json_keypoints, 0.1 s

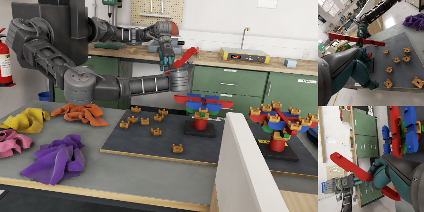R 525 103 286, -68 70 23, 45 64 -62, 16, tips 15 30 124, 24 61 125, 6 61 125, -10 42 56. L 439 238 248, 1 0 -100, -60 80 0, 60, tips 15 -9 125, 24 -84 126, 6 -85 125, -10 -40 66. Base. Camera 831 -1074 549, -28 90 -34, 94 32 7
{"right": {"points": [606.1, 19.2, 258.0, 516.9, 91.8, 296.7, 533.0, 114.6, 274.7], "thumb": [14.6, 30.1, 123.9], "index": [23.6, 60.7, 125.2], "middle": [6.1, 60.6, 125.1], "ring": [-9.7, 42.2, 56.1]}, "left": {"points": [438.0, 237.7, 368.2, 414.5, 270.0, 248.1, 462.9, 205.9, 248.3], "thumb": [15.3, -9.3, 124.6], "index": [23.9, -84.4, 125.8], "middle": [6.0, -84.8, 125.4], "ring": [-9.8, -40.0, 65.6]}, "base": [0.0, 0.0, 0.000]}

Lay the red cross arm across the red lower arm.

{"right": {"points": [607.3, 19.4, 258.9, 521.7, 96.9, 292.9, 531.0, 110.1, 280.2], "thumb": [15.8, 40.4, 121.2], "index": [22.6, 54.9, 123.3], "middle": [5.9, 55.8, 123.1], "ring": [-9.7, 42.2, 56.0]}, "left": {"points": [439.4, 237.8, 368.8, 415.9, 270.3, 248.7, 464.3, 206.2, 248.8], "thumb": [15.4, -9.4, 124.6], "index": [23.8, -85.3, 125.7], "ring": [-9.8, -39.9, 65.3]}, "base": [0.2, -3.1, 0.038]}
